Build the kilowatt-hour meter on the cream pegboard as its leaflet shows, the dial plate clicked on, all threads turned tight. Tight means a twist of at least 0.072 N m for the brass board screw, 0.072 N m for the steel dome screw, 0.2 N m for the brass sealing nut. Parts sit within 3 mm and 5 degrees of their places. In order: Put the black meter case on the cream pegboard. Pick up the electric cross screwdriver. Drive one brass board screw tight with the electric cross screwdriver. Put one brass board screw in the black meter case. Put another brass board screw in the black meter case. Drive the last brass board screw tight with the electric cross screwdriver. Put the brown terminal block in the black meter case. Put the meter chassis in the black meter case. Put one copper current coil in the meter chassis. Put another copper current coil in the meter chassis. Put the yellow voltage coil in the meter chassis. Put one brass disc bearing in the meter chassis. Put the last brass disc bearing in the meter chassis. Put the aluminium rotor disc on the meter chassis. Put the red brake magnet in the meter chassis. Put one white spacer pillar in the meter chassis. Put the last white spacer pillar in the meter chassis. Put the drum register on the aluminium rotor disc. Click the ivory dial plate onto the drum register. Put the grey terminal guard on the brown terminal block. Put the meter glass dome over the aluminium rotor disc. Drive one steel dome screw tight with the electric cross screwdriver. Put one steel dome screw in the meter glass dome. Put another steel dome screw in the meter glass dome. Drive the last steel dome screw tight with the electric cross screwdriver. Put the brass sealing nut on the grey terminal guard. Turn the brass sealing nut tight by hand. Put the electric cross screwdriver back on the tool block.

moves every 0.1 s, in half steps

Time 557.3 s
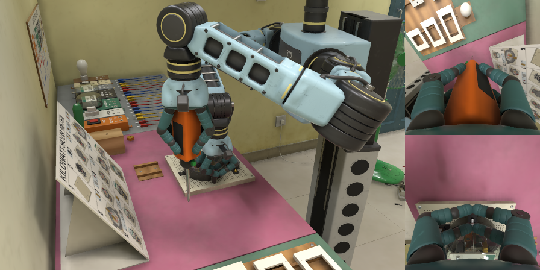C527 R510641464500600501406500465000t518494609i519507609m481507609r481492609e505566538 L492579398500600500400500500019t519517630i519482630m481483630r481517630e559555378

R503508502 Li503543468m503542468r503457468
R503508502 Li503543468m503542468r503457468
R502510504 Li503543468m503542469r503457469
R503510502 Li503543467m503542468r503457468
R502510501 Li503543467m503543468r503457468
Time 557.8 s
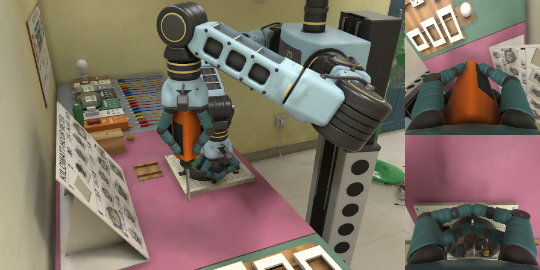C527 R510643464500600501406500465000t518494609i519507609m481507609r481492609e505567538 L492579398500600500400500501019t519517630i519482630m481483630r481517630e559555378

R502498501 Li503543468m503543468r503457468
Li503543468m503542468r503457468
Li503543468m503542468r503457468
Li503543468m503542468r503457468
R502498504 Li503543468m503542469r503457468
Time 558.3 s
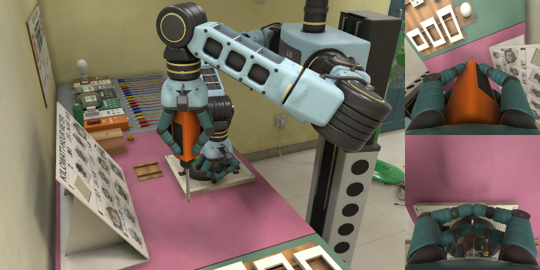C527 R510643464500600501406500465000t518494609i519507609m481507609r481492609e505567538 L492579398500600500400500501019t519517630i519482630m481483630r481517630e559555378

Li503543468m503542469r503457468
Li503543467m503543468r503457468
R502498501 Li503543468m503543468r503457468
R502494501 Li503543468m503542468r503457468
R502488501 Li503543468m503542468r503457468
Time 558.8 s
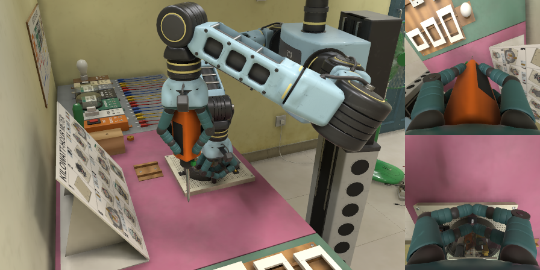C527 R510642464500600501406500465000t518494609i519507609m481507609r481492609e505567538 L492579398500600500400500500019t519517630i519482630m481483630r481517630e559555378

R503486502 Li503543468m503542469r503457469
R502486504 Li503543468m503542469r503457469
Li503543467m503543468r503457468
Li503543468m503543468r503457468
Li503543468m503542468r503457468
Li503543468m503542468r503457468
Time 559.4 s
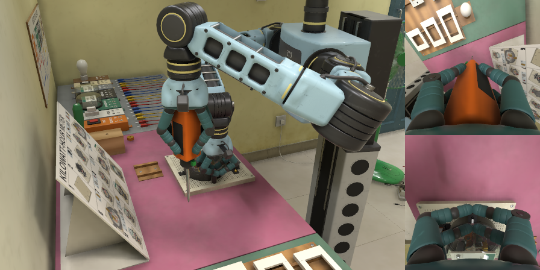C527 R510641464500600501406500465000t518494609i519507609m481507609r481492609e505566538 L492579398500600500400500500019t519517630i519482630m481483630r481517630e559555378

Li503543468m503542468r503457468
Li503543468m503542469r503457468
Li503543468m503542469r503457468
Li503543467m503543468r503457468
R503500499 Li503543468m503543468r503457468
R504502498 Li503543468m503542468r503457468
R506504499 Li503543468m503542468r503457468
R504506501 Li503543468m503542468r503457468
R503506502 Li503543467m503542468r503457468
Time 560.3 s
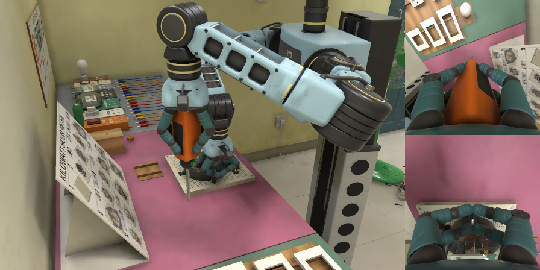C527 R510641464500600501406500465000t518494609i519507609m481507609r481492609e505566538 L492579398500600500400500500019t519517630i519482630m481483630r481517630e559555378

R503508502 Li503543467m503542468r503457468
R502510501 Li503543468m503542469r503457468
R502510501 Li503543468m503542469r503457468
R501510503 Li503543468m503543468r503457468
R502508504 Li503543468m503543468r503457468
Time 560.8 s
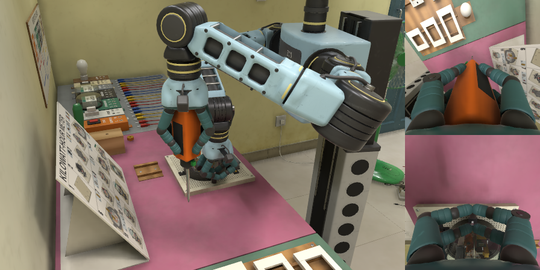C527 R510643464500600501406500465000t518494609i519507609m481507609r481492609e505567537 L492579398500600500400500500019t519517630i519482630m481483630r481517630e559555378

Li503543468m503542468r503457468
Li503543468m503542468r503457468
R503500502 Li503543468m503542469r503457469
Li503543467m503542468r503457468
Rm500497498 Li503543467m503543468r503457468
Li503543468m503543468r503457468
Li503543468m503542468r503457468
Li503543468m503542468r503457468
Li503543468m503542469r503457469
Li503543468m503542469r503457468
Li503543467m503543468r503457468
Li503543468m503543468r503457468
Ri500499499 Li503543468m503542468r503457468
Rt500497500i500502500m500501499r500498500 Li503543468m503542468r503457468
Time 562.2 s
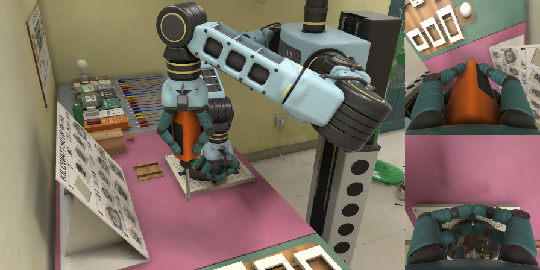C527 R510644464500600501406500465000t518494609i519507609m481508610r481493609e505568537 L492579398500600500400500500019t519517630i519482630m481483630r481517630e559555378

Rt500493500i500507500m500506499r500494500 Li503543468m503542468r503457468
Rt500491500i500509500m500508499r500491500 Li503543468m503542469r503457468
Rt500493500m500507500 Li503543468m503542469r503457468
Li503543467m503543468r503457468
Li503543468m503543468r503457468
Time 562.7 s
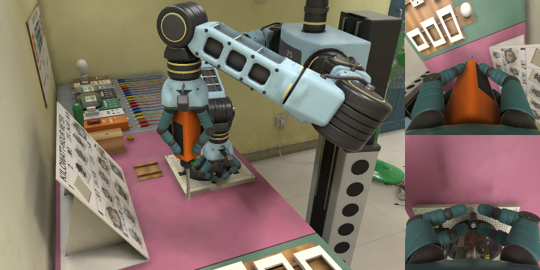C527 R510644464500600501406500465015t518484609i519516609m481516609r481484609e505568537 L492579398500600500400500500019t519517630i519482630m481483630r481517630e559555378

Li503543468m503542468r503457468
Li503543468m503542468r503457468
Li503543468m503542469r503457469
Li503543467m503542468r503457468
Li503543467m503543468r503457468
Li503543468m503543468r503457468
Li503543468m503542468r503457468
R502492501 Li503543468m503542468r503457468
R502470501 Li503543468m503542469r503457469
R502440504498502499500 Li503543468m503542469r503457468
R502400508498506499500 Li503543467m503543468r503457468
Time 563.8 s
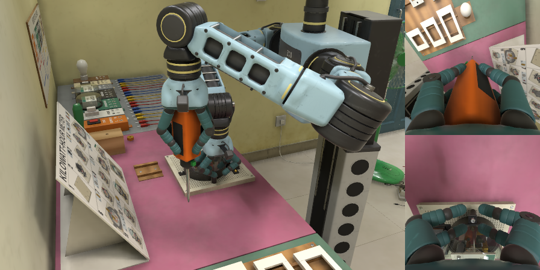C527 R510639464500600500406500466016t518484609i519516609m481516609r481484609e505566538 L492579398500600500400500501019t519517630i519482630m481483630r481517630e559555378

R500380524500512500500 Li503543468m503543468r503457468
R494386564500528500500 Li503543468m503542468r503457468
R490414610501546498500 Li503543468m503542468r503457468
R483452647501564498500 Li503543468m503542468r503457468
R481482667501576498500 Li503543468m503542469r503457468
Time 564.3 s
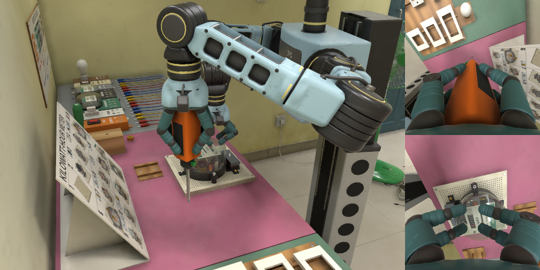C527 R508622479500600499401500490016t518484609i519516609m481516609r481484609e502556553 L492579398500600500400500500019t519517630i519482630m481483630r481517630e559555378

R482504673501584498500 Li503543468m503542469r503457468
R484516671501590498500 Li503543467m503543468r503457468
R485524665502594497500 Li503543468m503543468r503457468
R486528663502594497500 Li503543468m503542468r503457468
R485530658504596498500e560510639 Li503543468m503542468r503457468
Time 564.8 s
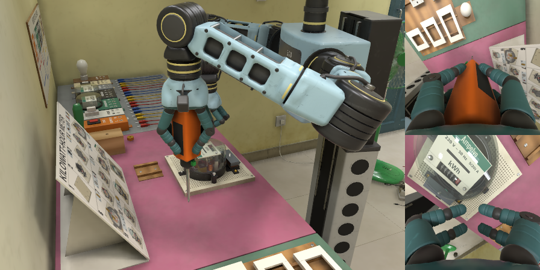C527 R504624508500600498409501542016t518484609i519516609m481516609r481484609e506556585 L492579398500600500400500500019t519517630i519482630m481483630r481517630e559555378

R485532658504596498500e573510636 Li503543468m503542469r503457469
R485532658503596499500e586512628 Li503543467m503542468r503457468
R485534658501596498500e600518626 Li503543467m503543468r503457468
R486536661501594498500 Li503543468m503543468r503457468
R485538665501594498500 Li503543468m503542468r503457468
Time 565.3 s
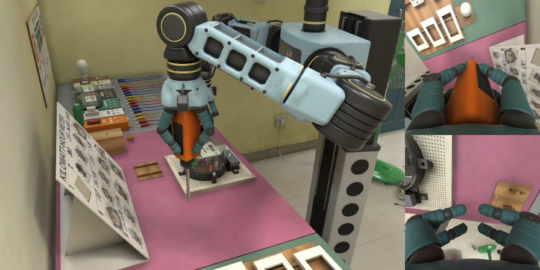C527 R500631541500600498457502590016t518484609i519516609m481516609r481484609e523559610 L492579398500600500400500500019t519517630i519482630m481483630r481517630e559555378

R485542669503590499500 Li503543468m503542468r503457468
R485546669503584499500 Li503543468m503542468r503457468
R487550659503572499500 Li503543468m503542469r503457468
R489550638503560499500 Li503543468m503542469r503457468
R492550606503544499500 Li503543467m503543468r503457468
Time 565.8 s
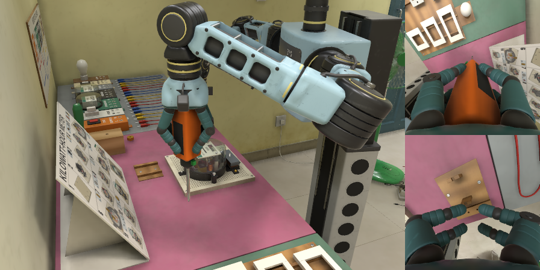C527 R496640571500600498506502600016t518484609i519516609m481516609r481484609e546564625 L492579398500600500400500500019t519517630i519482630m481483630r481517630e559555378

R495546574503530499500 Li503543468m503543468r503457468
R499532543 Li503543468m503542468r503457468
Li503543468m503542468r503457468
Li503543468m503542469r503457469
R502502504502502501500 Li503543468m503542469r503457468
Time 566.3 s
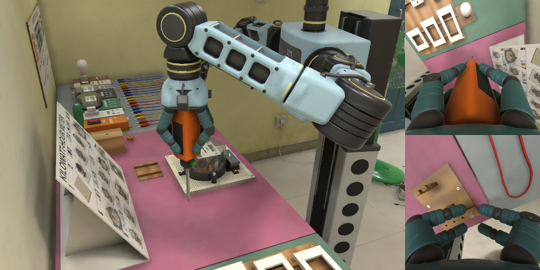C527 R496645578500600499516501599016t518484609i519516609m481516609r481484609e550565626 L492579398500600500400500501019t519517630i519482630m481483630r481517630e559555378

Li503543467m503543468r503457468
R502500501 Li503543468m503543468r503457468
Li503543468m503542468r503457468
R500502500 Li503543468m503542468r503457468
R499512497 Li503543468m503542468r503457468
R498522496 Li503543467m503542468r503457468
R499528497 Li503543467m503542468r503457468
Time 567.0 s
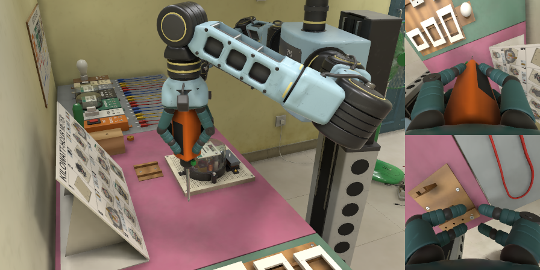C527 R495647578500600500517500599016t518484609i519516609m481516609r481484609e549565626 L492579398500600500400500501019t519517630i519482630m481483630r481517630e559555378

R501528498 Li503543468m503542469r503457468
R502522501 Li503543468m503542469r503457468
R502516501 Li503543468m503543468r503457468
Li503543468m503543468r503457468
Li503543468m503542468r503457468
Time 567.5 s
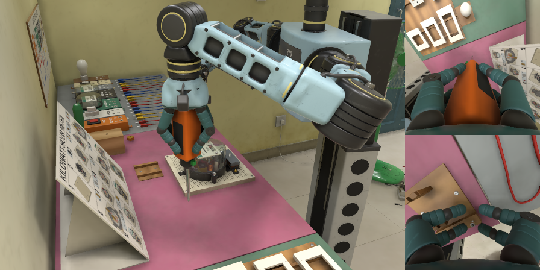C527 R495651577500600500517500599016t518484609i519516609m481516609r481484609e547566625 L492579398500600500400500501019t519517630i519482630m481483630r481517630e559555378

Li503543468m503542468r503457468
Li503543468m503542469r503457469
Li503543467m503542468r503457468
Li503543467m503543468r503457468
Rt500505500i500495500m500495500r500505500 Li503543468m503543468r503457468
Li503543468m503542468r503457468
Rm500495500 Li503543468m503542468r503457468
Rt500505500i500495500m500495500r500505500 Li503543468m503542469r503457469
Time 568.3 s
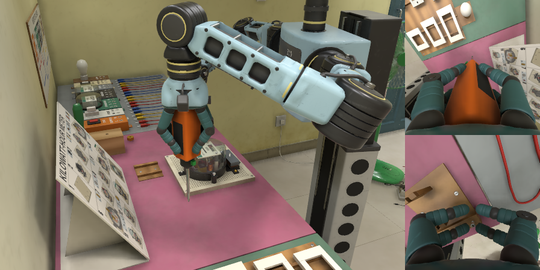C527 R495651577500600499517500599008t518488609i519513609m481513609r481487609e547566625 L492579398500600500400500500019t519517630i519482630m481483630r481517630e559555378

Rt500505500i500495500m500495500r500505500 Li503543468m503542469r503457468
Rt500505500i500495500m500495500r500505500 Li503543467m503543468r503457468
Rt500505500i500495500m500495500r500505500 Li503543468m503543468r503457468
Rt500500499i500500499m500499500r500501500 Li503543468m503542468r503457468
Rt500500499i500499498m500498498r500502498 Li503543468m503542468r503457468
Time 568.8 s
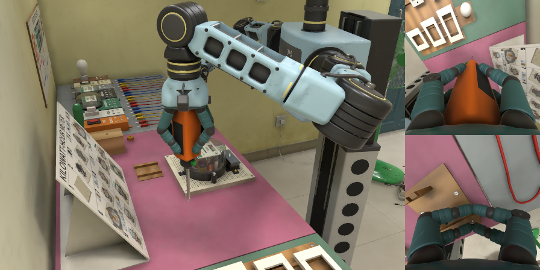C527 R495651577500600499517500599000t518494609i519507609m481508610r481492610e547566625 L492579398500600500400500501019t519517630i519482630m481483630r481517630e559555378

Ri500499498 Li503543468m503542468r503457468
Rt500502500i500497499m500497498r500503498 Li503543468m503542469r503457468
Li503543468m503542469r503457468
Li503543467m503543468r503457468
Li503543468m503543468r503457468
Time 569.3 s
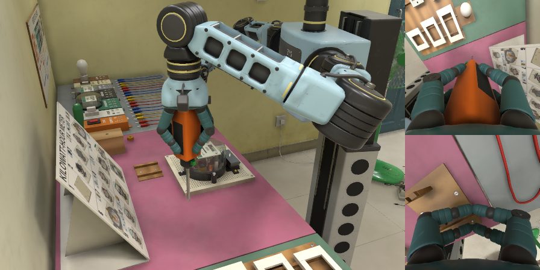C527 R495651577500600499517500599000t518494609i519507609m481508609r481492609e547566625 L492579398500600500400500501019t519517630i519482630m481483630r481517630e559555378

Rt500501499 Li503543468m503542468r503457468
Li503543468m503542468r503457468
Li503543468m503542469r503457469
Li503543468m503542469r503457469
R502498501 Li503543467m503543468r503457468
R502496501 Li503543468m503543468r503457468
R502494501 Li503543468m503542468r503457468
R502490501 Li503543468m503542468r503457468
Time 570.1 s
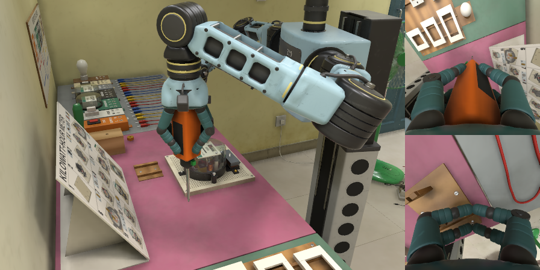C527 R495651577500600499517500599000t518494609i519507609m481508609r481492609e547566625 L492579398500600500400500500019t519517630i519482630m481483630r481517630e559555378

R502486501 Li503543468m503542468r503457468
R503478499 Li503543468m503542469r503457468
R501462498500502500500 Li503543468m503542469r503457468
R502446487500506500500 Li503543467m503543468r503457468
R499432456500518500500 Li503543468m503543468r503457468
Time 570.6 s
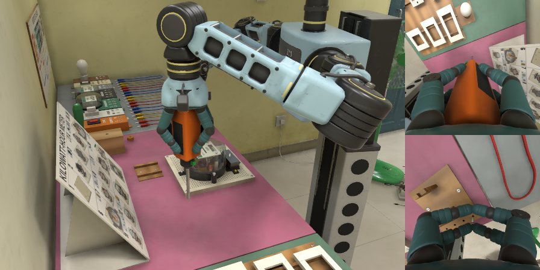C527 R495647577500600500517500599000t518494609i519507609m481507609r481492609e549565626 L492579398500600500400500500019t519517630i519482630m481483630r481517630e559555378

R499426421500532500500e449480482 Li503543468m503542468r503457468e499500502
R495430387500548500500 Li503543468m503542468r503457468
R495438367501560498500i500498498 Li503543468m503542468r503457468
R495446356501570498500 Li503543467m503542468r503457468
R496450351500574500500 Li503543467m503542468r503457468
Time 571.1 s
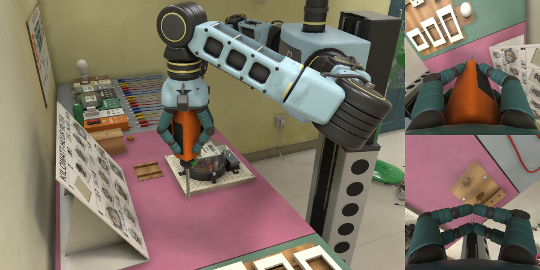C527 R494634560500600500542500591000t518494609i519507609m481507609r481492609e535561620 L492579398500600500400500500019t519517630i519482630m481483630r481517630e559555378

R496452348500578500500i500499499 Li503543468m503542469r503457468
R496456348497578501500t500500499e392472396 Li503543468m503542469r503457468
R497458347497576501500 Li503543468m503543468r503457468
R496468348497570501500 Li503543468m503543468r503457468
R497490354497560501500 Li503543468m503542468r503457468
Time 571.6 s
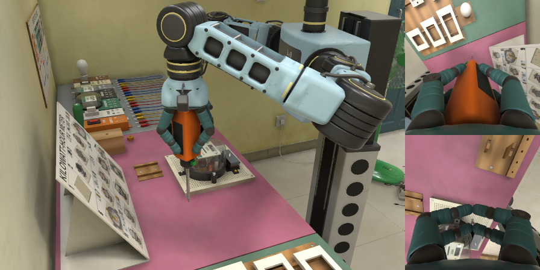C527 R493624527500600501584500555000t518493608i519507609m481507609r481492609e514556599 L492579398500600500400500500019t519517630i519482630m481483630r481517630e560555378

R497522374497548501500 Li503543468m503542468r503457468
R499560414497532501500i500498499 Li503543468m503542469r503457469
R502586455t500501499 Li503543467m503542468r503457468
R503590485 Li503543467m503543468r503457468
R503574499t500502500i500498499e494532488 Li503543468m503542468r503457468
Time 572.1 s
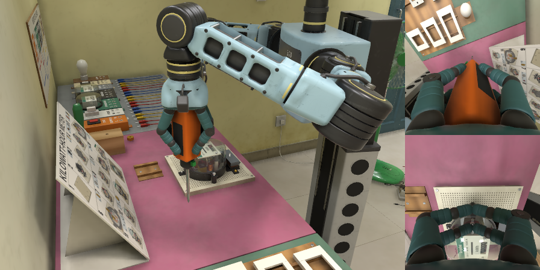C527 R492632510501600501594499535000t518493608i519507608m481507609r481492609e505561583 L492579397500600500400500500019t519517630i519482630m481483630r481517630e560555378

R501548503e499516494 Li503543468m503542468r503457468
Li503543468m503542468r503457468
Rt500501499 Li503543468m503542469r503457468
Li503543468m503542469r503457468
Li503543467m503543468r503457468
Li503543468m503543468r503457468
